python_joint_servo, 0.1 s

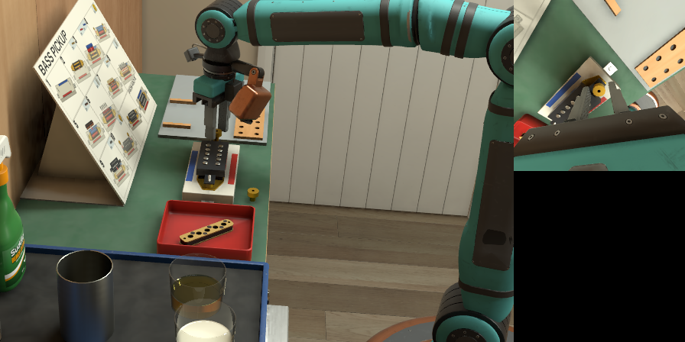R joints 15 -2 104 0 78 -167, 610 -150 64, 0 0 -100, -47 -88 0, 33. Camera 448 1371 858, 4 -86 -50, -99 -9 7
arm.servo_j([0.268, -0.042, 1.816, 0.004, 1.363, -2.920])
arm.gripper.move(0.033)

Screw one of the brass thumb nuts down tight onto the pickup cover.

arm.servo_j([0.268, -0.042, 1.815, 0.003, 1.364, -2.509])
arm.gripper.move(0.012)
